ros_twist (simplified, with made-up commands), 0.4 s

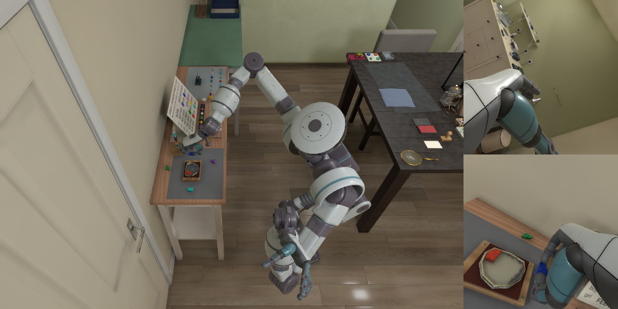R 714 -356 78, 5 -2 -100, 94 -34 5, 14, tips 25 34 133, 26 80 136, 9 56 79. L 523 553 418, 77 62 17, 61 -79 11, 119, tips 21 13 152, 30 -130 154, 6 -130 154. Base. Camera 768 844 1434, -16 -63 -76, -97 25 -1

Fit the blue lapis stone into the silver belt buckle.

right_twist: {linear: {x: 0.040, y: 0.079, z: -0.060}, angular: {x: 0.00, y: 0.02, z: -0.01}}
right_gripper: {position: 0.000}
right_thumb: {thumb_x: 0.000, thumb_y: 0.000, thumb_z: 0.000}
right_index: {index_x: 0.000, index_y: 0.000, index_z: 0.000}
right_middle: {middle_x: 0.000, middle_y: 0.000, middle_z: 0.000}
left_twist: {linear: {x: 0.000, y: 0.000, z: 0.000}, angular: {x: 0.00, y: 0.00, z: 0.00}}
left_gripper: {position: 0.119}
left_thumb: {thumb_x: 0.000, thumb_y: 0.000, thumb_z: 0.000}
left_index: {index_x: 0.000, index_y: 0.000, index_z: 0.000}
left_middle: {middle_x: 0.000, middle_y: 0.000, middle_z: 0.000}
cmd_vel: {linear: {x: 0.000, y: 0.000}, angular: {z: 0.000}}
